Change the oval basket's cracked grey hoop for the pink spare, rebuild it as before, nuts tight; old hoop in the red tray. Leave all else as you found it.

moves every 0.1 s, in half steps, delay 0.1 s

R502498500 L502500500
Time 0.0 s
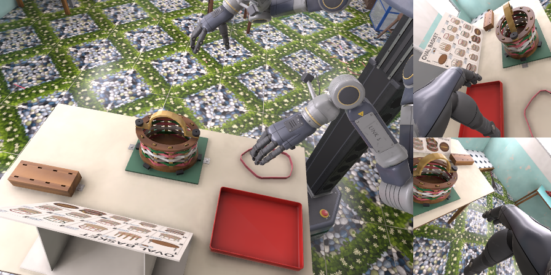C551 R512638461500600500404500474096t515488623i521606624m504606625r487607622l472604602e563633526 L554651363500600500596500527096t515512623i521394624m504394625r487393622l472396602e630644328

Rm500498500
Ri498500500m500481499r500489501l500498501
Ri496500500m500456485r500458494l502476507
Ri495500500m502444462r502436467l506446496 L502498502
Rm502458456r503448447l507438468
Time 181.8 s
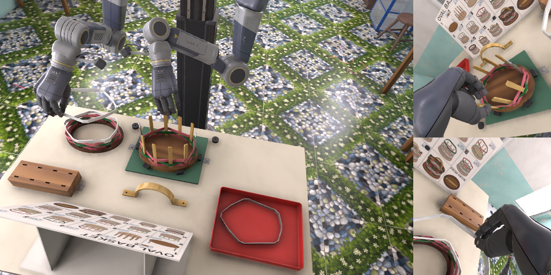C551 R398659397481598499468493406000t515540624i520551626m504552625r487547621l473549609e419651488 L476664411521598500498500600018t515469624i521437625m504437625r487436621l472435610e533651449

L502528502
L502526504
L502516508
L502506510
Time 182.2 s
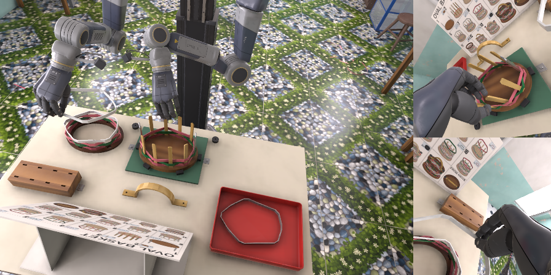C551 R398659397481598499468493406000t515540624i520551626m504552625r487547621l473549609e419651488 L476670412521598500498500600018t515469624i521437625m504437625r487436621l472435610e535652452

hold
L502498504
L502488498
L502478494
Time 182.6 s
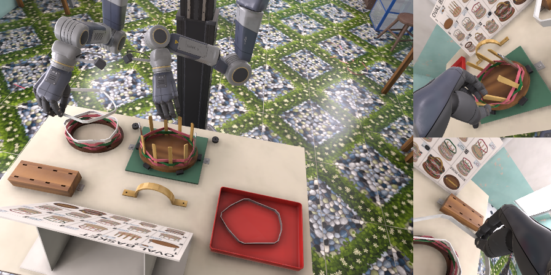C551 R398659397481598499468493406000t515540624i520551626m504552625r487547621l473549609e419651488 L476670413521598500498500600018t515469624i521437625m504437625r487436621l472435610e535652452

L502470492
L502466494
L502478498
L502492502
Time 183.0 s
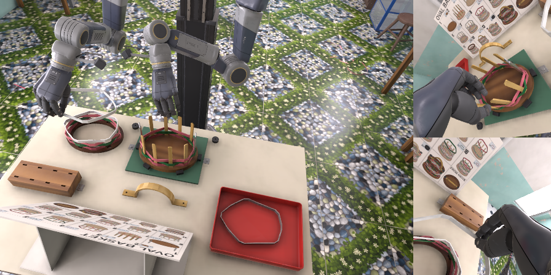C551 R398659397481598500468493406000t515540624i520551626m504552625r487547621l473549609e419651488 L476664411521598500498500600018t515469624i521437625m504437625r487436621l472435610e533651449

hold
hold
L536492482502512504500
L572484464504524508500
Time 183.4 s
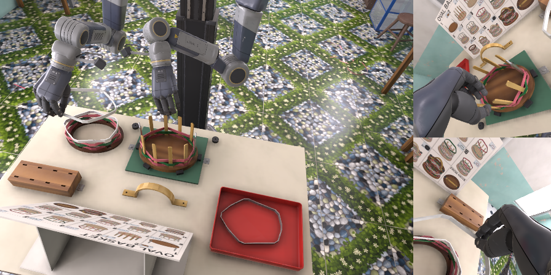C551 R398659397481598499468493406000t515540624i520551626m504552625r487547621l473549609e419651488 L479663409520598500502499600018t515469624i521437625m504437625r487436621l472435610e535652451

L594478454504530510500
L600476452502534510500
L602476450502536508500
R506500502 L602476448502534508500
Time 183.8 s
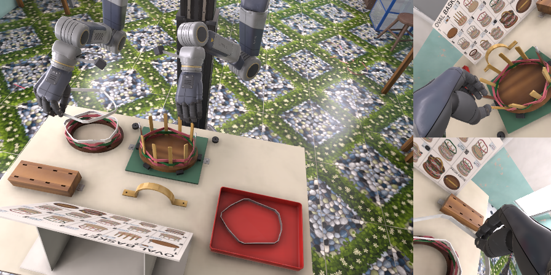C551 R398659397481598499468493405000t515540624i520551626m504552625r487547621l473549609e419651488 L499659399513599500526497596018t515469624i521437625m504437625r487436621l472435610e545654465

R536502494e498500494 L600476448502534508500
R572502484 L600476448502536508500
R596500480 L600476448502536510500
R606500478 L600478450502534510500
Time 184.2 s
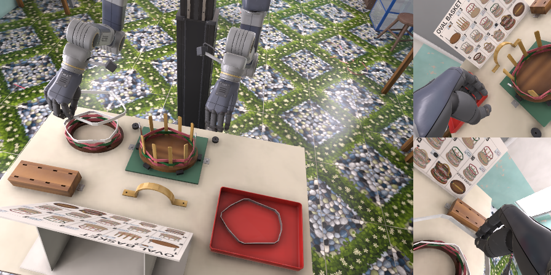C551 R411660394481598499468493406000t515540624i520551626m504552625r487547621l473549609e419652485 L521654387505600499550498587018t515469624i521437625m504437625r487436621l472435610e545654462

R608500478 L588480456502532508500
R608502478m500497499e476486436 L572482464502526506500
R606502478e480482424 L540488480500516504500
R606502478e494480416
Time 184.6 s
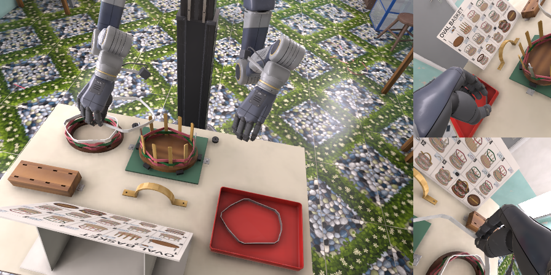C551 R435660389481598500468493406000t515540624i520551626m504552625r487547621l473549609e415649472 L536650379500600500565500576018t515469624i521437625m504437625r487436621l472435610e548652450

R606500480e508478412
R606500480e520476414
R596500480
R578500484
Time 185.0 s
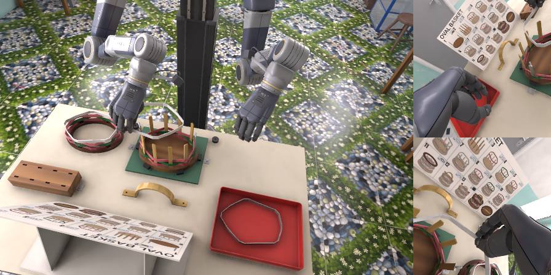C551 R454660384481598500468493406000t515540624i520551626m504552625r487547621l473549609e417645458 L536650379500600500565500576018t515469624i521437625m504437625r487436621l472435610e548652450

R546500492
hold
hold
hold
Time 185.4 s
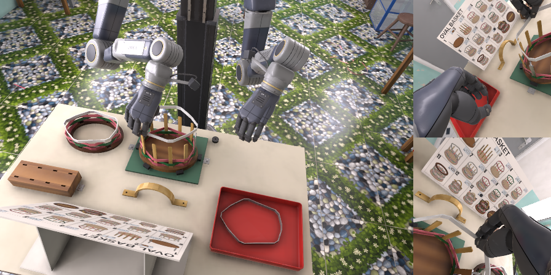C551 R462660382481598500468493406000t515540624i520551626m504552625r487547621l473549609e422643449 L536650379500600500565500576018t515469624i521437625m504437625r487436621l472435610e548652450

hold
hold
hold
R498500502
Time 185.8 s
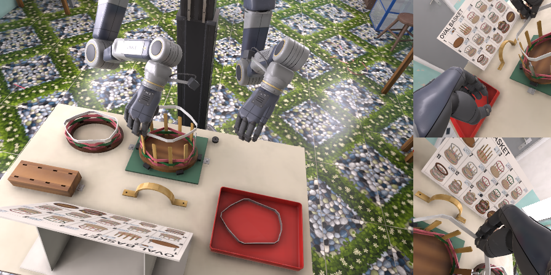C551 R462661382481598500468493406000t515540624i520551626m504552625r487547621l473549609e422643450 L536650379500600500565500576018t515469624i521437625m504437625r487436621l472435610e548652450

hold
hold
hold
R500506504498506496500
R500512504496512492500
